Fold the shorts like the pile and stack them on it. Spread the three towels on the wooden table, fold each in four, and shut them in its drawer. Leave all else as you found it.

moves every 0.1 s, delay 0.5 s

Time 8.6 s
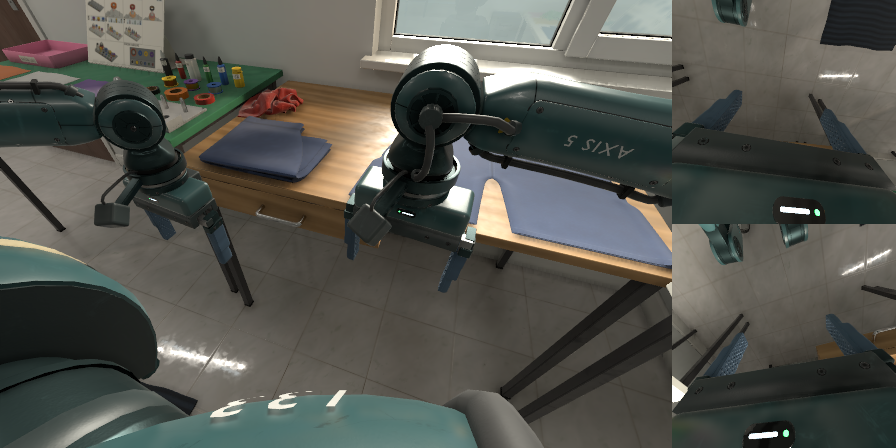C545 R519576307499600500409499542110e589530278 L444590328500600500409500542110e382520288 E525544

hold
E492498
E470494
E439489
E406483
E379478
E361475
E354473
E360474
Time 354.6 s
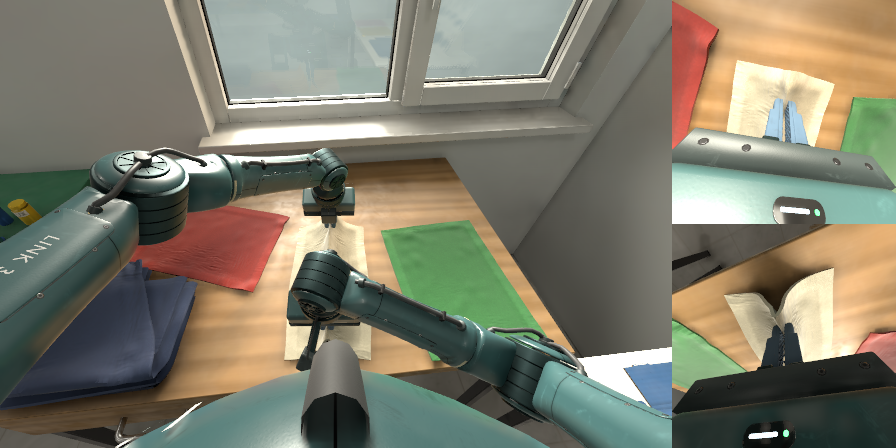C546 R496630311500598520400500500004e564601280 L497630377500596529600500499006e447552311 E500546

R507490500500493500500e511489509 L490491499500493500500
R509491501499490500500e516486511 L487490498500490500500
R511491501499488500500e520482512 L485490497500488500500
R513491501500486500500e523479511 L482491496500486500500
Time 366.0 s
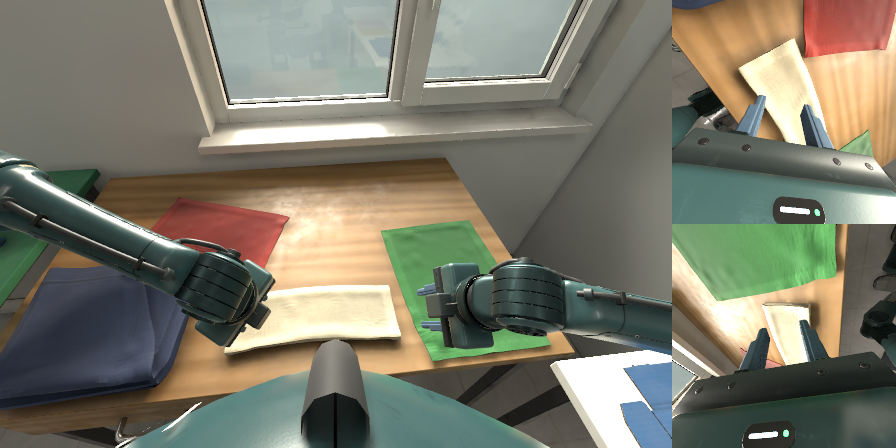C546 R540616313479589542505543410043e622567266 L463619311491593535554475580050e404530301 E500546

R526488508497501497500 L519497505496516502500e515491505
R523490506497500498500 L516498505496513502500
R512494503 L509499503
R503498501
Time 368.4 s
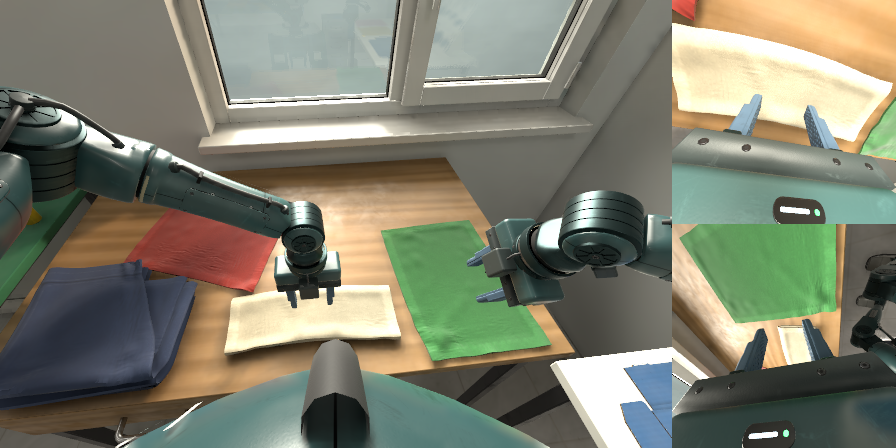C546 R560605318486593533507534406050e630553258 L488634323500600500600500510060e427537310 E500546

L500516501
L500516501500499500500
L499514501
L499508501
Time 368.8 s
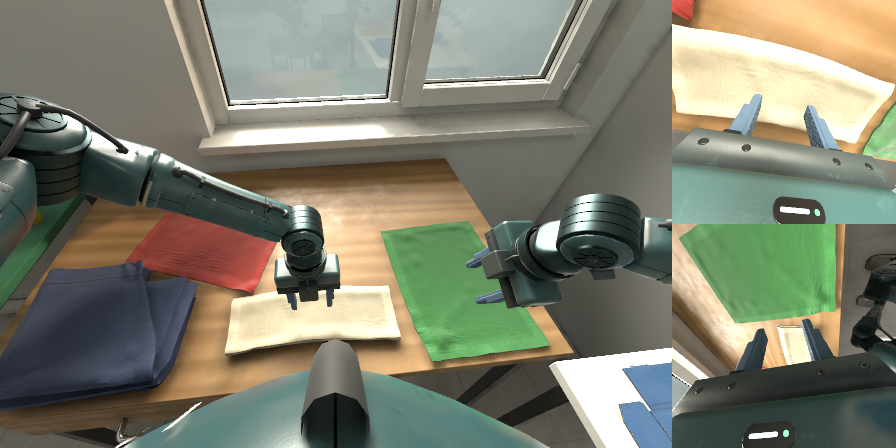C546 R560606318486593533507534406050e630553258 L487636324500600500600500510060e427538310 E500546

hold
hold
hold
L500501500
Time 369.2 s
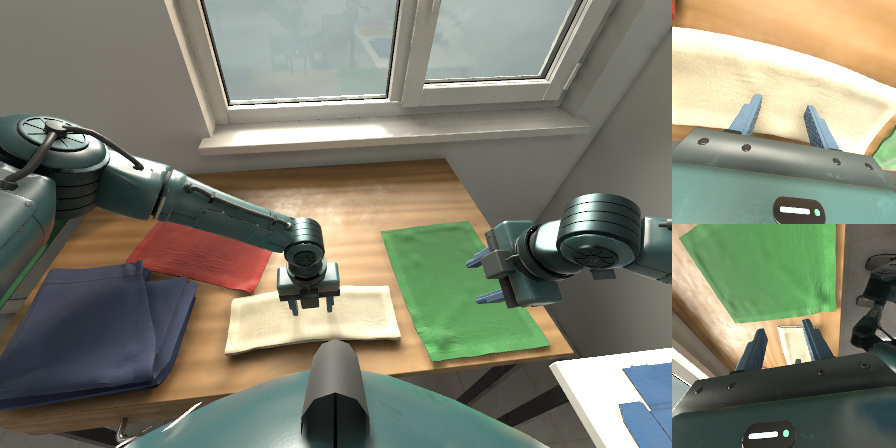C546 R560606318486593533507534406050e630553258 L487643324500600500599500510060e429543311 E500546

L500503500
L500504500
L500504500
L500505500
L500505500
L500505500
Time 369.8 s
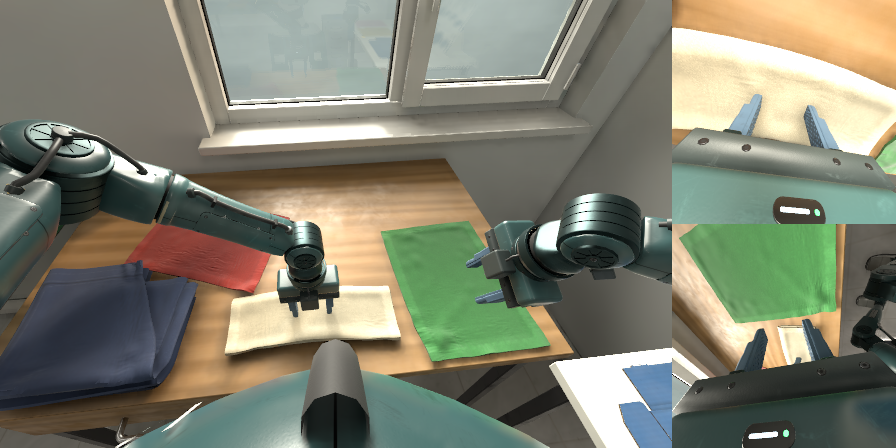C546 R560606318486593533507534406050e630553258 L487645324500600500599500510060e429544310 E500546

L500505500
L500505500
hold
L500504500500500500490
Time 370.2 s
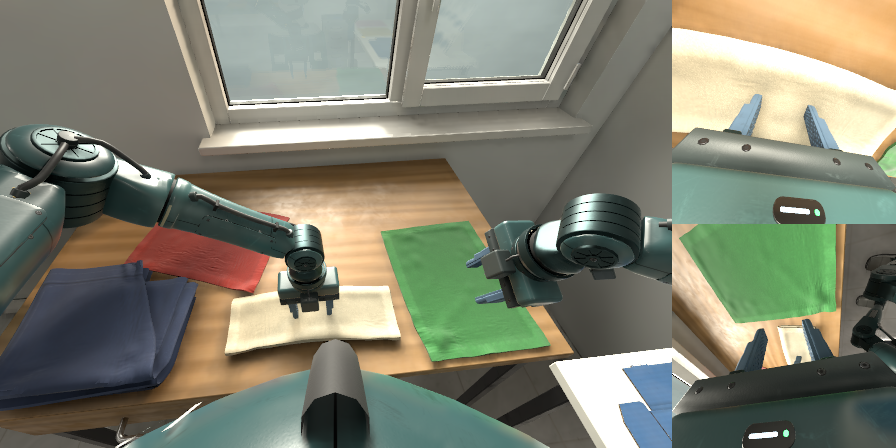C546 R560606318486593533507534406050e630553258 L487647324500600500599500510060e429546310 E500546

L500504500500500500490
hold
hold
L499504499499500500490
L499504499499500500490
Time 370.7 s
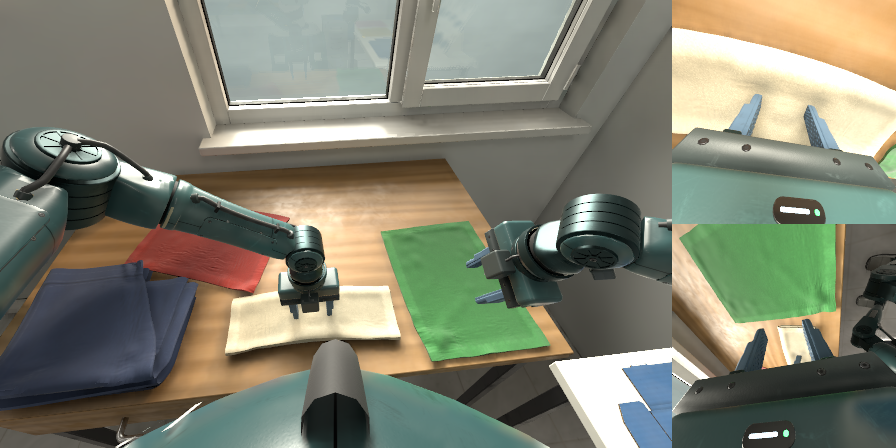C546 R560606318486593533507534406050e630553259 L487647325500600500599500510060e430546311 E500546

L499505499500500500503
hold
L499504499500500500490
L499505499499500500490
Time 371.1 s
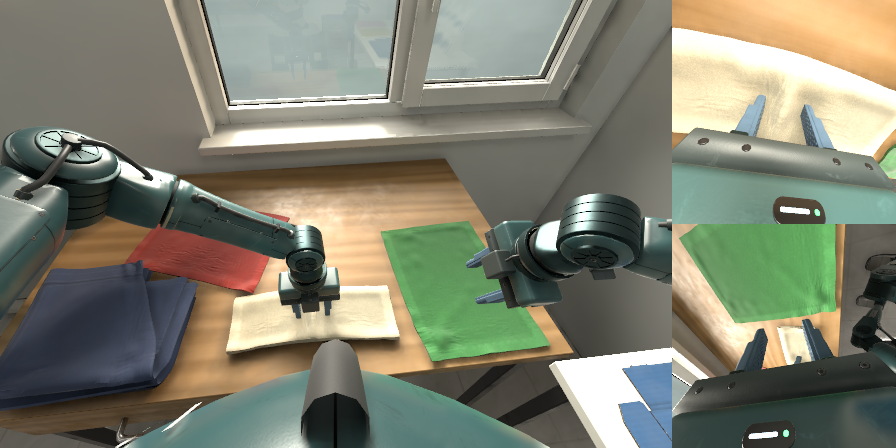C546 R560606318486593533507534406050e630553259 L487647325500600500599500510051e430546311 E500546

L499505499499500500496
L499504499500500500503
L499504499500500500490
L499505499499500500490
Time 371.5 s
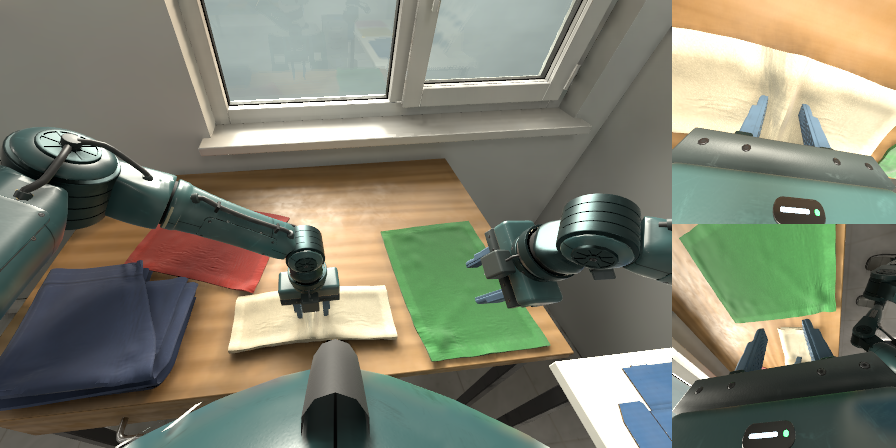C546 R560606318486593533507534406050e630553259 L487647325500600501599500510044e430546311 E500546

L499505499499500500490
hold
L499504499500500500492
hold
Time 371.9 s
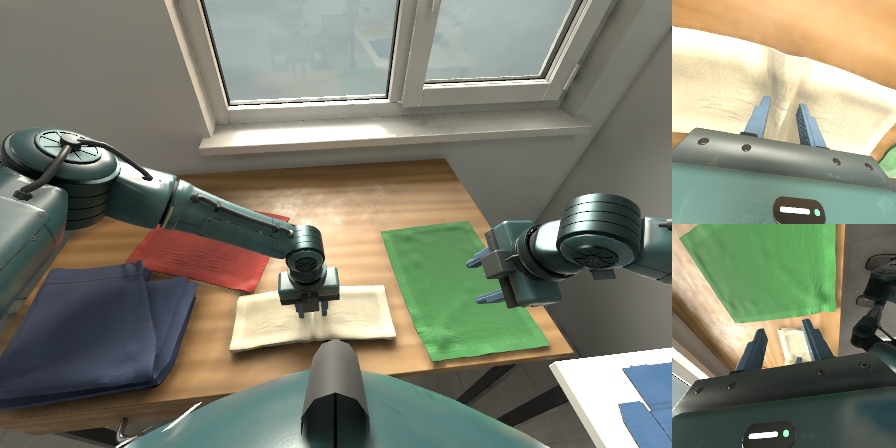C546 R560606318486593533507534406050e630553259 L487647325500600500599500510038e429546311 E500546

L499505499
hold
L499505499499500500490
L499505499499500500490
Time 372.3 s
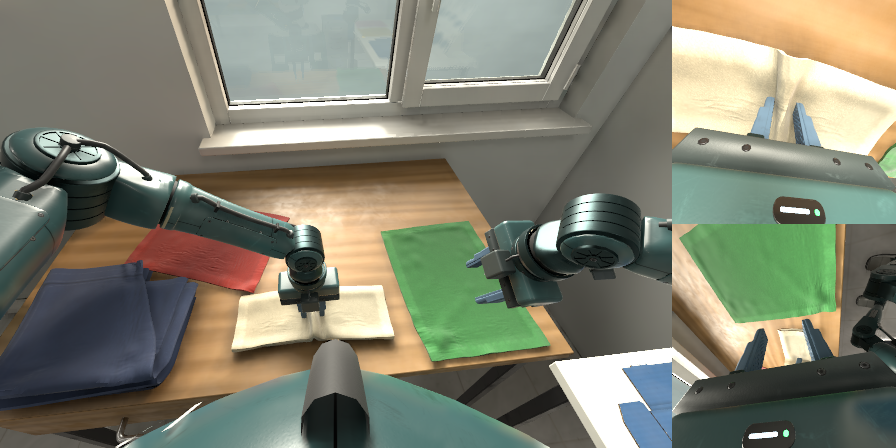C546 R560606318486593533507534406050e630553259 L487647325500600500599500510028e429546311 E500546

L499505499
hold
L499505499500500500493
L499505499500500500493
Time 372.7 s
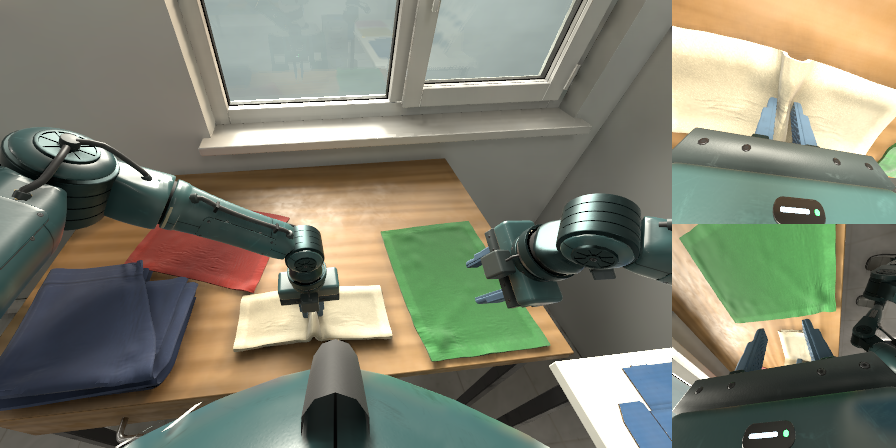C546 R560606318486593533507534406050e630553259 L487647325500600500599499510017e429546311 E500546

hold
hold
L499504499499500501495
hold
L499505499
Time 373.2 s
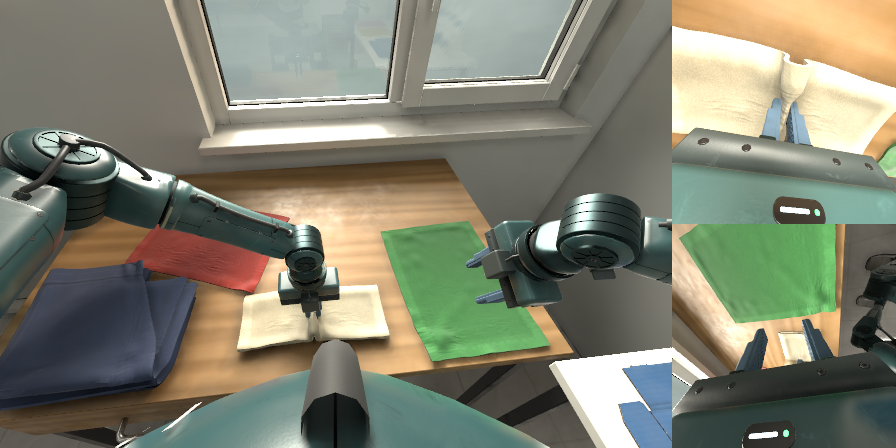C546 R560606318486593533507534406050e630553259 L487647325501600500599499510010e429546311 E500546

L499505499500500500500
hold
hold
hold
hold
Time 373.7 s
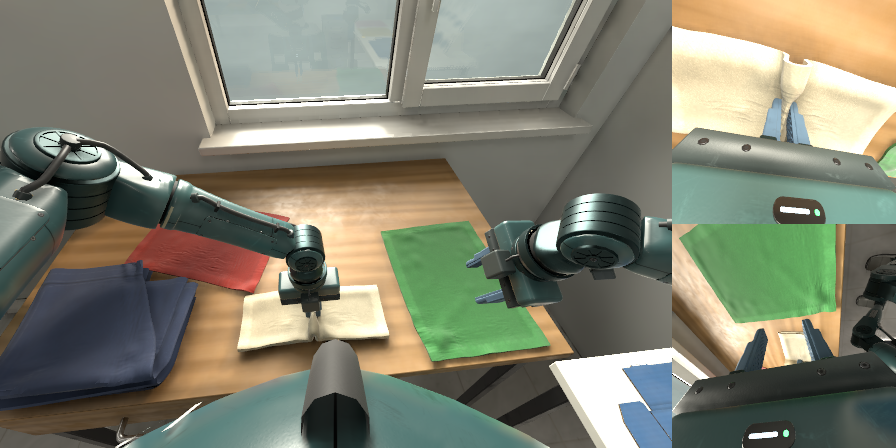C546 R560606318486593533507534406050e630553258 L487647325500600500599500510009e429546311 E500546

L499502499
L499498499499500501500
L499493499
L499487500
L499482500
L500478501
L501475500
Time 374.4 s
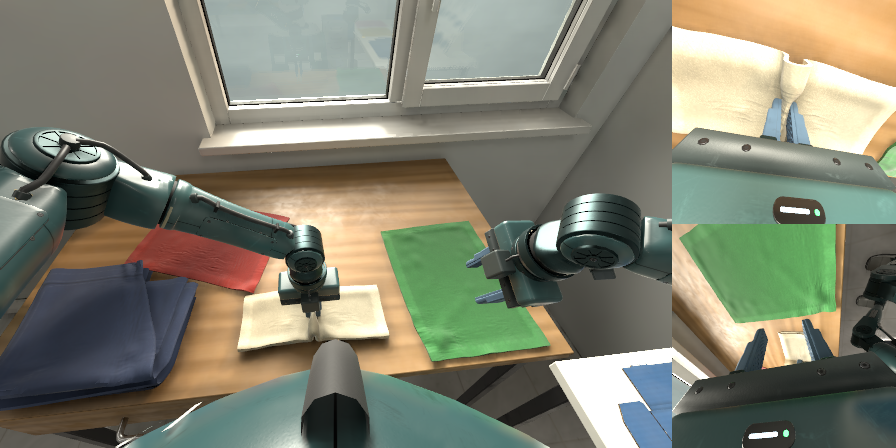C546 R560606318486593533507534406050e630553258 L487647324500600500600499510009e429546311 E500546

L500473500
L500472500
L500472500
L500472500e495480497
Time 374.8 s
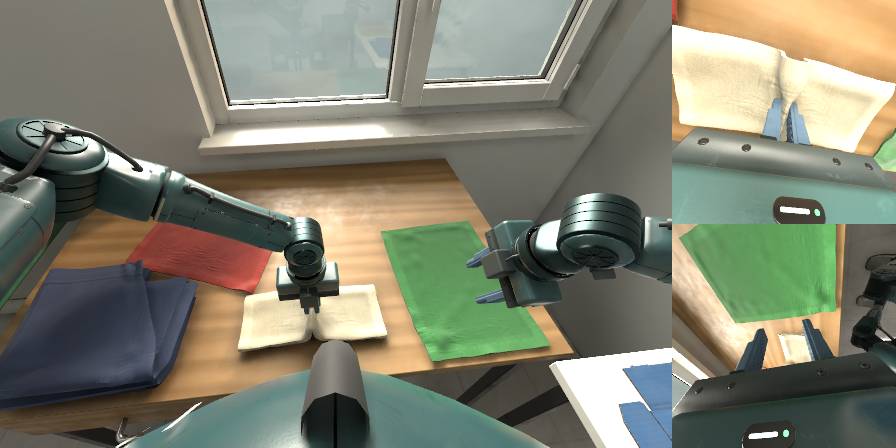C546 R560606318486593533507534406050e630553258 L487641324500600500600500510009e428543310 E500546

L500474500
L500477500
L500479500
L500482501500498500500
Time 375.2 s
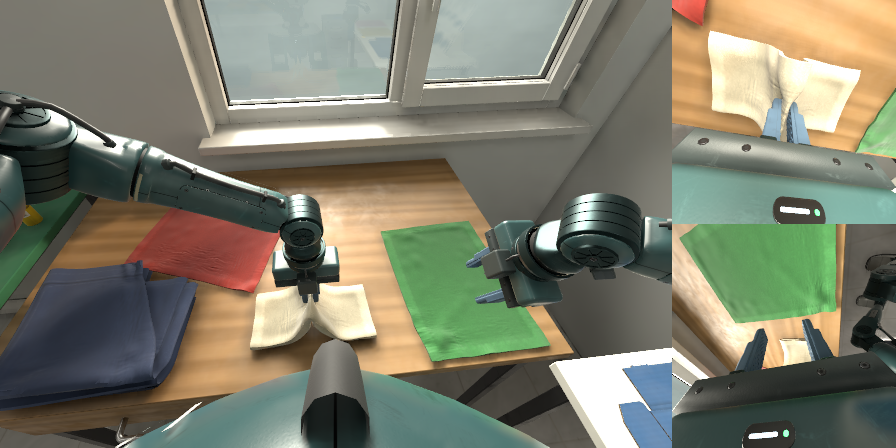C546 R560606318486593533507534406050e630553258 L487630324500600500599500510009e425536310 E500546

L500484502500496500500
L499486504500494500500
L499486506500491500500
L499487507499487500500e500491498
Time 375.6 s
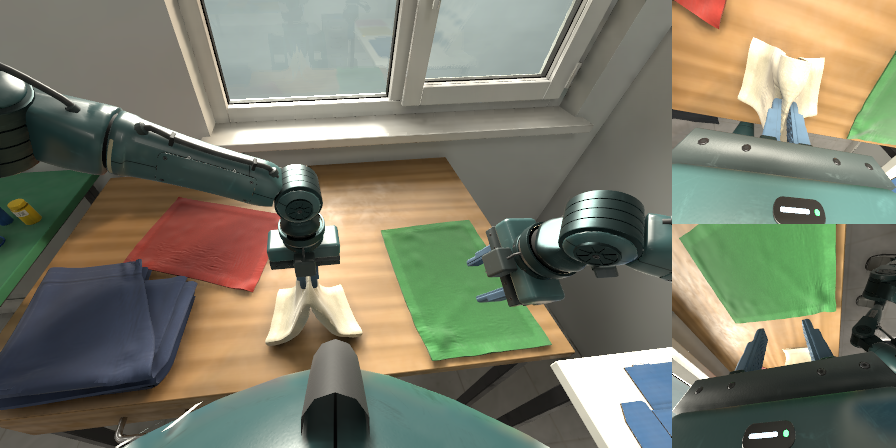C546 R560605318486593533507534406050e630553258 L487617324500600500599500510009e423528308 E500546

L499488509500485500500
L499489510500484500500
L498490509500483500500
L498491509500483500500
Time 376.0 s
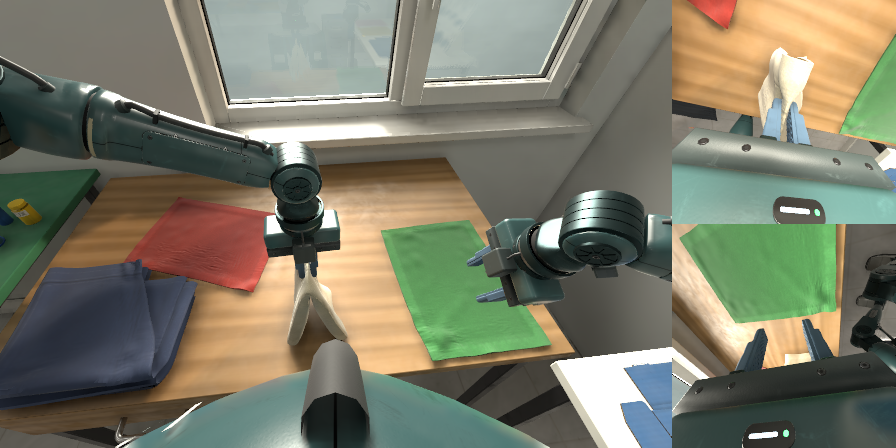C546 R560605318486593533507534406050e630553258 L487610325500600500599500515009e421524307 E500546

L498492509500483500500
L498494509500483500500
L499495510500484500500e504495500
L499496510500484501500e505495500
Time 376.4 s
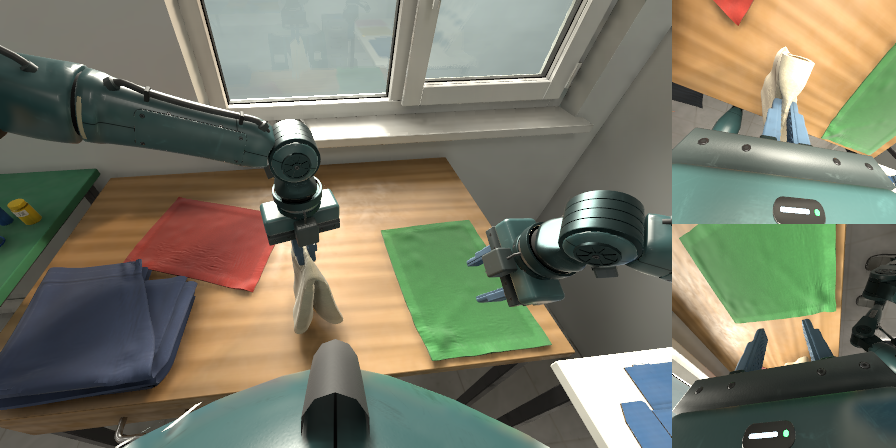C546 R560605318486593533507534406050e630553258 L486604329500600499593500536009e421521307 E500546

L499498509500484500500e503497500
L499499508500484500500
L498500508500485500500
L498501508500486500500
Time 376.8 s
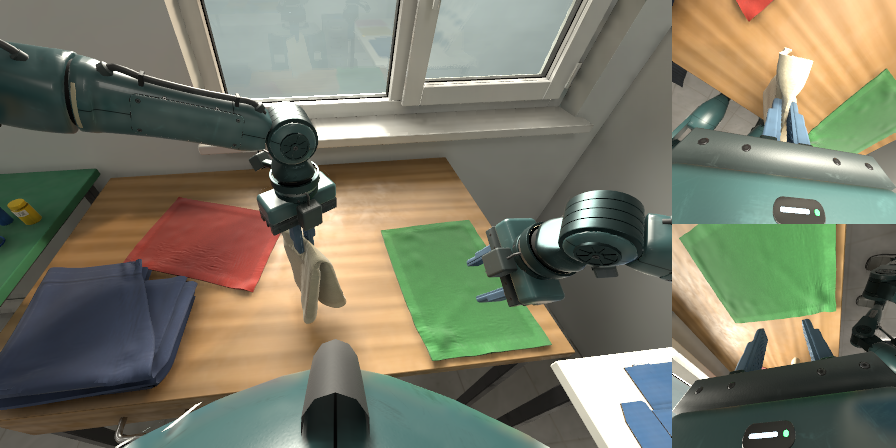C546 R560605318486593533507534406050e630553258 L486601333500600500581500559009e421520306 E500546

L499500508500486500500
L499500507501486500500
L499501507501485500500
L499501508501486500500
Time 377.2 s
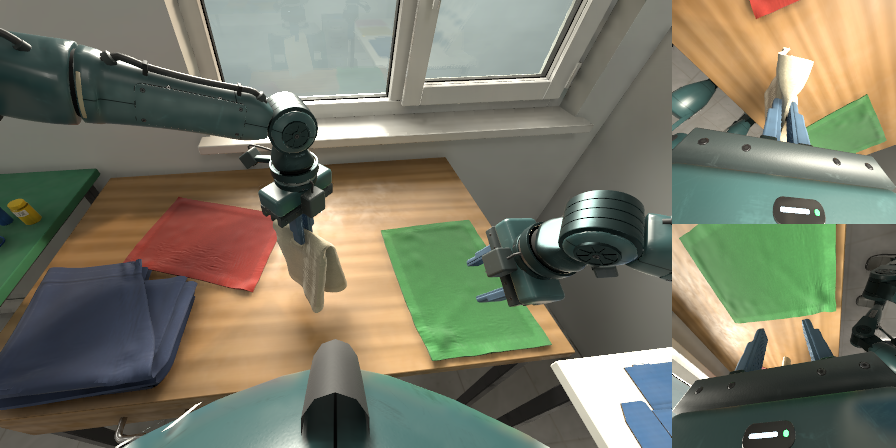C546 R560605318486593533507534406050e630553258 L485599337500600500565500576009e422518306 E500546

L499501508501486500500e503497500
L499502507501486499500e503497500
L499502507501486499500
L499502507501486500500
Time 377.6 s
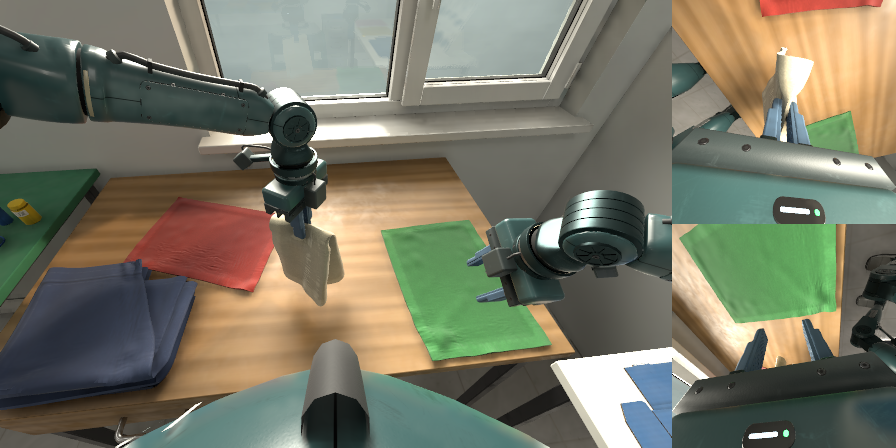C546 R560605318486593533507534406050e630553258 L485600340500600500547500588009e423519307 E500546

L499502507501486500500
L499503507501486500500
L499504507501486500500
L499505507501486500500
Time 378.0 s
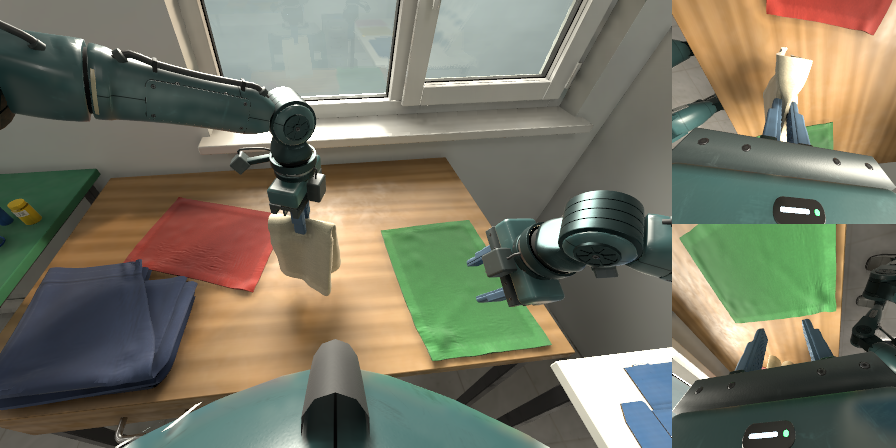C546 R560605318486593533507534406050e630553258 L484600344500600502527498596009e424518307 E500546

L500505506501488500500
L500503504501492500500
hold
hold
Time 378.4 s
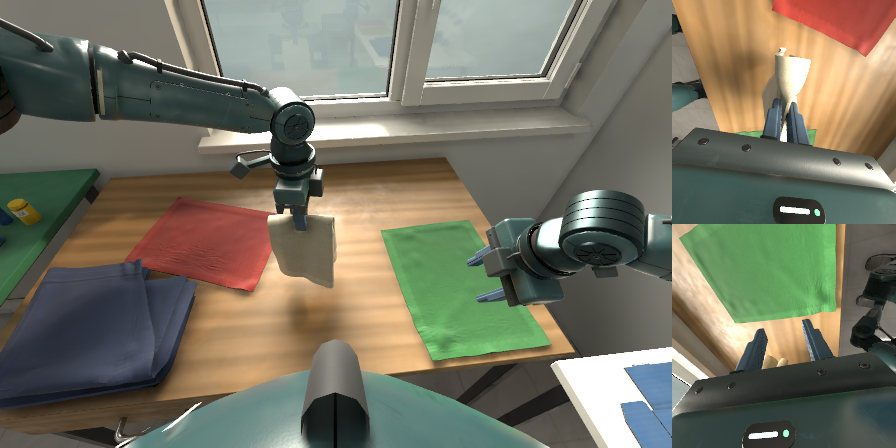C546 R560605318486593533507534406050e630553258 L484601347500600503507497600009e425519307 E500546

hold
hold
hold
hold
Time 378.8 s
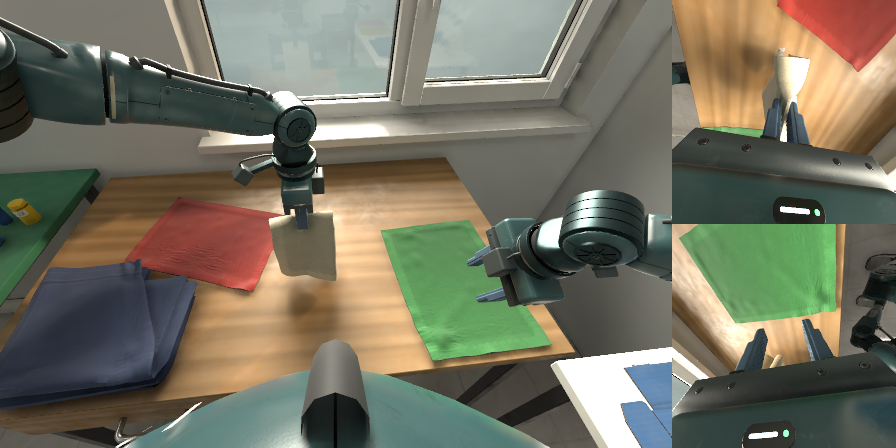C546 R560605318486593533507534406050e630553258 L483603349499600505490495599009e427520308 E500546

hold
hold
hold
hold
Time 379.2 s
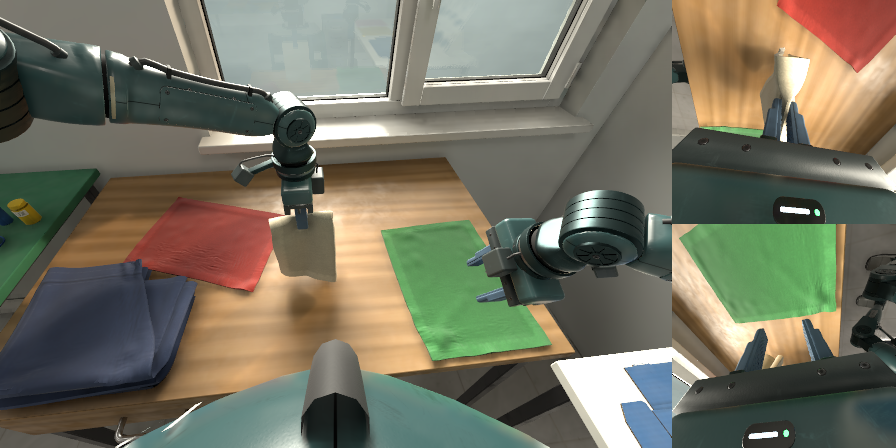C546 R560605318486593533507534406050e630553258 L483603350499600505490495599009e427520308 E500546

hold
hold
L501504500501500500500
L501509499502500500500e503500501
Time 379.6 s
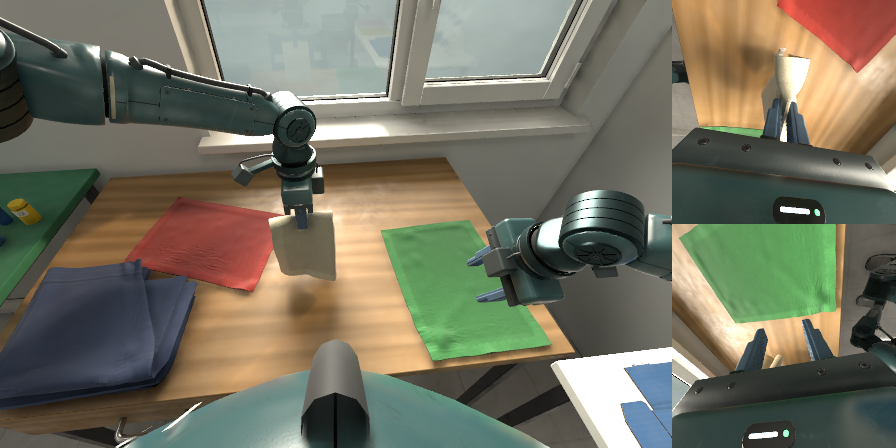C546 R560605318486593533507534406050e630553258 L483603350499600505490495599009e426520308 E500546

L501512498503500500500e503500501
L501511498504500500500e502498500
L501512494505500501500e501499500
L501510490506499501500
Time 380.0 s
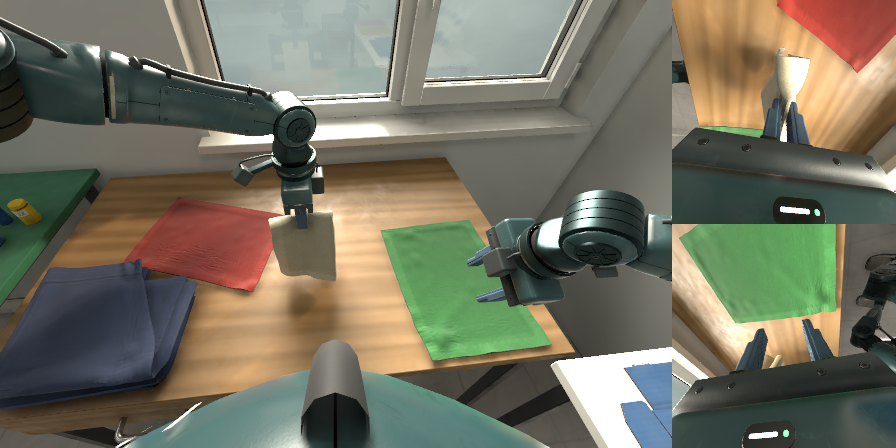C546 R560605318486593533507534406050e630553258 L483603350499600505490495599009e426520308 E500546

L501510484506499500500e496499499
L502509481507500500500e494502499
L502510479507500501500e496500499
L502510480508500501500e502499500
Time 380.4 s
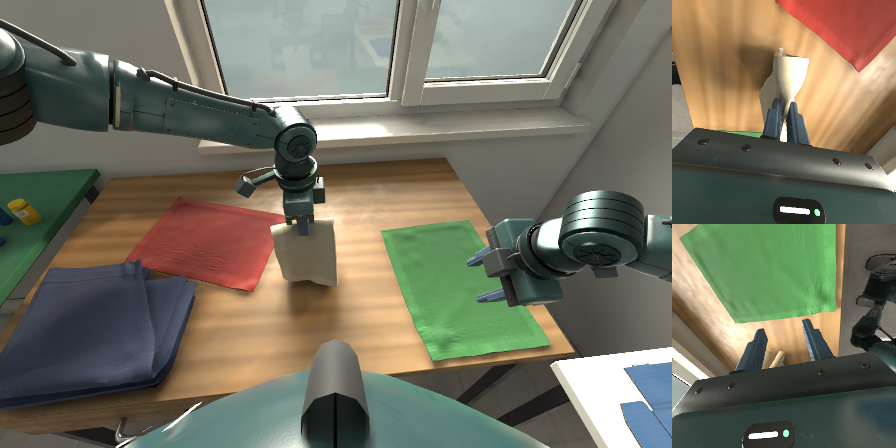C546 R560605318486593533507534406050e630553258 L484608349499600509491491599009e427520308 E500546

L502510482508500501500e501503501
L502511484507500501500e498510502
L502513485508500501500
L502513485509500501500
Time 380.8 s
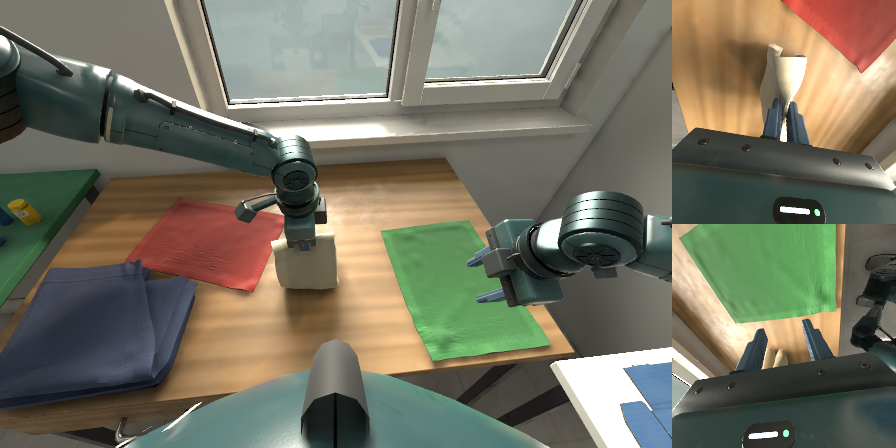C546 R560605318486593533507534406050e630553258 L484613342498598518490482598009e426520308 E500546

L502513485508500501500
L501513485508500501500
L501513485508500501500
L501513485508500501500e507521504
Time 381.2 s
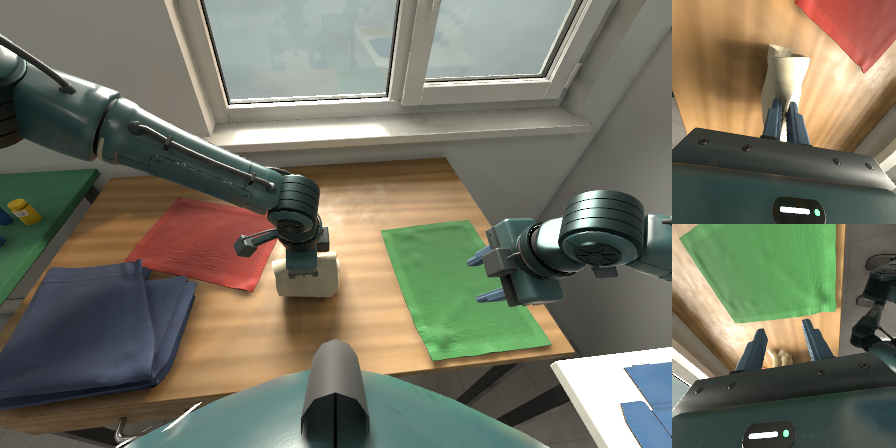C546 R560605318486593533507534406050e630553258 L485617334497596529491471595009e426522308 E500546

L501513486508500501500e504528503
Re499500501 L501512487508499500500e506525504
L502511486508500500500e509520503
L502511486508500501500e510525501
